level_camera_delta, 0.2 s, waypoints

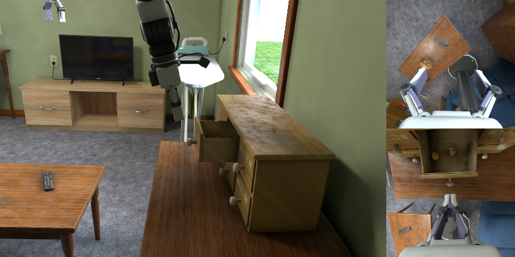R -26 266 794, 25 97 2, 9 0 -100, 0. L -530 81 1316, 0 100 0, 72 0 -69, 96. Camera 467, 1 36 93, 100 -4 0

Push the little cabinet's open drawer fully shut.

R492545500499500507500 L501500500500500500500
